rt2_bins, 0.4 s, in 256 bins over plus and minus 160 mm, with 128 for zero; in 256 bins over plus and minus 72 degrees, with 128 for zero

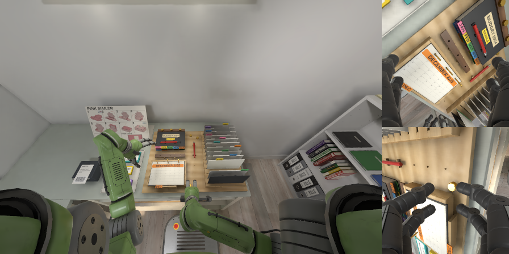R 294 -5 95, 58 1 -82, -82 0 -58, 30, tips 18 -23 147, 18 24 147, -18 24 147, -18 -24 147. L 450 253 220, 30 -21 -93, 75 -54 37, 126, tips 18 74 147, 18 -74 147, -18 -74 147, -18 74 147. Base. Camera 108 0 859, 63 -1 -77, -1 -100 0

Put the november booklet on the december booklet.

0 171 111 169 128 126 127 241 128 131 128 128 126 128 128 126 128 128 130 128 128 128 128 128 128 128 0 128 128 128 128 128 128 128 128 128 128 128 128 128 128 128
